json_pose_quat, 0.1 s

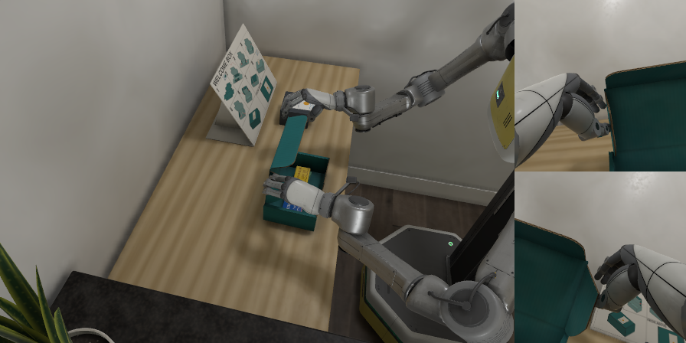R 674 -56 970, 66 32 -68, 73 -6 68, 29, tips 15 28 134, 25 74 135, 7 74 135, -11 74 131. L 664 220 960, 65 -44 -62, -75 -20 -64, 30, tips 15 -28 135, 24 -73 135, 7 -74 135, -11 -74 131. Base. Camera 567 902 1806, 15 -64 -75, -97 -22 0
{"right": {"position": [0.674, -0.056, 0.970], "rotation": [0.144, 0.627, 0.669, 0.373], "gripper": 0.029, "thumb": [0.015, 0.028, 0.134], "index": [0.025, 0.074, 0.135], "middle": [0.007, 0.074, 0.135], "ring": [-0.011, 0.074, 0.131]}, "left": {"position": [0.664, 0.220, 0.960], "rotation": [0.076, -0.646, 0.629, -0.426], "gripper": 0.030, "thumb": [0.015, -0.028, 0.135], "index": [0.024, -0.073, 0.135], "middle": [0.007, -0.074, 0.135], "ring": [-0.011, -0.074, 0.131]}, "base": [0.000, 0.000, 0.000]}

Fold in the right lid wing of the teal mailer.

{"right": {"position": [0.659, -0.044, 0.961], "rotation": [0.089, 0.658, 0.620, 0.419], "gripper": 0.030}, "left": {"position": [0.665, 0.219, 0.960], "rotation": [0.077, -0.645, 0.630, -0.426], "gripper": 0.031, "thumb": [0.015, -0.027, 0.134], "index": [0.025, -0.074, 0.135]}}
